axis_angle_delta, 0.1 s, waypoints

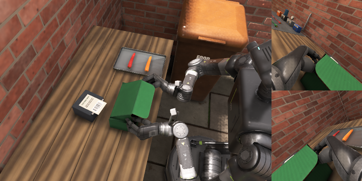R 526 -102 104, 87 41 -28, 47 -86 19, 5, tips 16 35 125, 23 56 127, 6 53 124, -10 43 56, -22 42 51. L 525 111 105, 87 -41 -27, -47 -86 -18, 5, tips 17 -37 125, 25 -59 127, 6 -54 124, -10 -43 56, -22 -42 51. Base. Camera 416 543 935, 13 -58 -80, -97 -25 3

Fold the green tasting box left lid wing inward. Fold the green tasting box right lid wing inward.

right position: -0.8 -1.0 0.6; rotation: -0.32 0.44 0.84 4.7; gripper: 2.1; thumb: -0.1 -1.0 -0.1; index: 0.0 1.0 -0.2; middle: 0.0 1.1 0.1; ring: 0.0 -0.3 0.3; little: 0.1 -0.1 0.0
left position: -0.7 1.0 0.6; rotation: 0.33 0.37 -0.87 4.6; gripper: 2.4; thumb: -0.1 1.3 -0.1; index: -0.1 -1.1 -0.2; middle: 0.0 -1.3 0.0; ring: 0.0 0.1 0.2; little: 0.0 0.1 0.1
base: 0.0 0.0 0.0
